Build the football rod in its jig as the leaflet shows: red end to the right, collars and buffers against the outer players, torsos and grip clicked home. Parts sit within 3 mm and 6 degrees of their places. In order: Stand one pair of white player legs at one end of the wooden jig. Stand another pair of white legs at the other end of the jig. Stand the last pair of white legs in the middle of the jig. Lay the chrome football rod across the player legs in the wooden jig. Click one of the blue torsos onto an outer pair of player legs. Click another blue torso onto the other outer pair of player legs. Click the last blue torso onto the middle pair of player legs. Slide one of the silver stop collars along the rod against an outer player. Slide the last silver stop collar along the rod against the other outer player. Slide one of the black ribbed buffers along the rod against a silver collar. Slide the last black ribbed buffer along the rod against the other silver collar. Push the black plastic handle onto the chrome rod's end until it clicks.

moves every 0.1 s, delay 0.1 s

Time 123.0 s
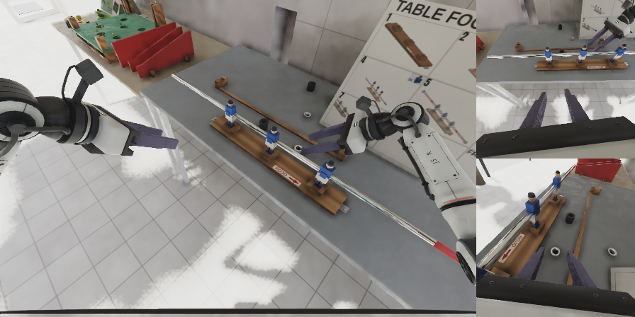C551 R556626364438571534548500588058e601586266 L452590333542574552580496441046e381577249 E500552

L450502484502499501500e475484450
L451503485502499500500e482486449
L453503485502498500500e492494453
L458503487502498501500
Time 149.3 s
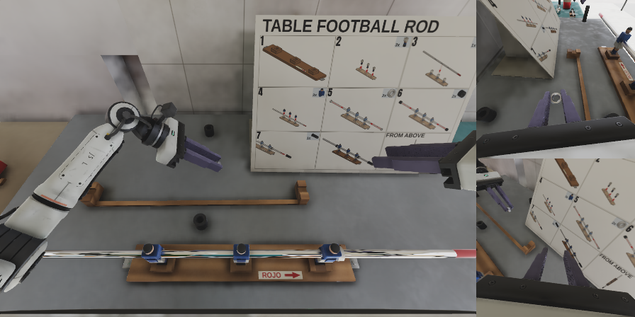C551 R581592323459571558582500558042e626573218 L482618338573568506522485404027e401587266 E500552

L461478487489486496500e475497477
L461478488489486497500
L461478488489486497500
L462479487489486496500
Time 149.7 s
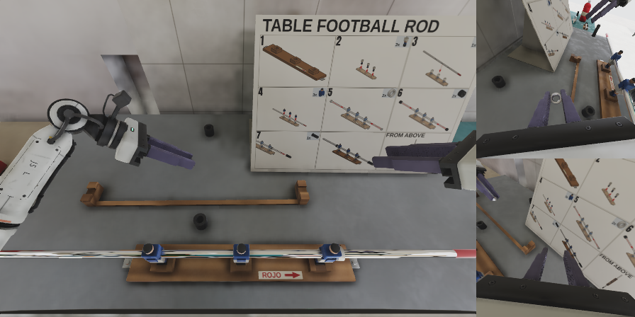C551 R581591323459571558582500558042e626573218 L464608332575566511541468415027e389584255 E500552

L462481487489486496500
L464484487490486496500
L465487486490486495500
L466491486490486494500e485491468
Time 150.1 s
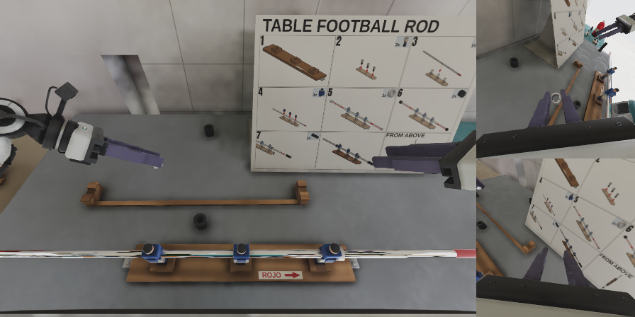C551 R581591323459571558582500558042e626573218 L448600326575563518556453432027e379578242 E500552

L467493486491486494500e489493467
L468495485491486494500e491493467
L468496485491486493500e494495467
L467496485491486493500e497498469
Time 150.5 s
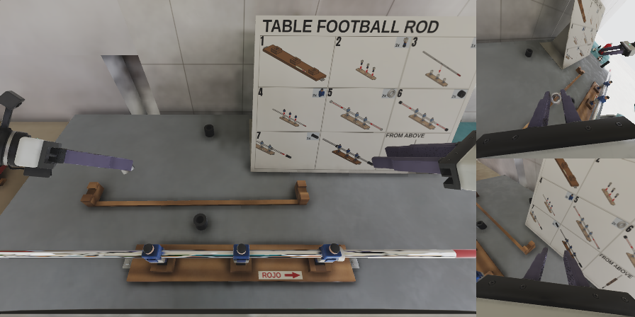C551 R581592323459571558582500558042e626574218 L433597319576559527564438454027e375576227 E500552

L465496484491486493500
L464497482491487492500
L463498482491487491500
L462499482491487491500
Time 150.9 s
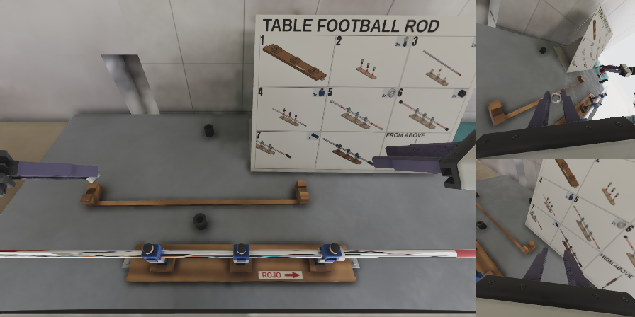C551 R581591323459571558582500558042e626573218 L417594312576554536563426477027e376576214 E500552

L462500481491487491500
L462501480491487491500
L463504480490488490500
L466508480490489490500
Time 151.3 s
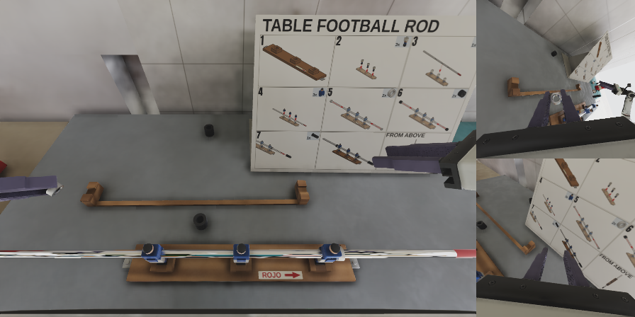C551 R581591323459571558582500558042e626573218 L400594303575548545554416500027e379577205 E500552

L468512480490489490500
L470516479490489489500
L471518479490489489500
L471518479490489489500
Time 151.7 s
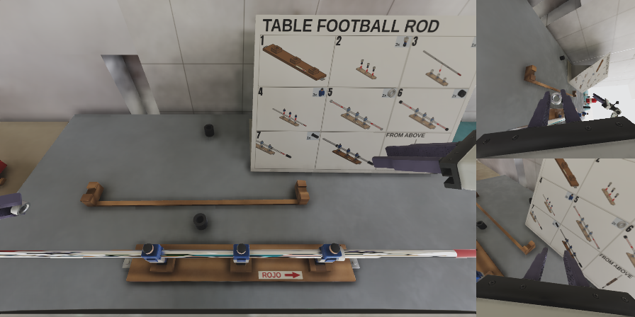C551 R581591323459571558582500557042e626573218 L386599294575543551538410521027e381577200 E500552

L472519478490490489500
L472519479490490489500
L473518480490490489500
L476517481491491490500
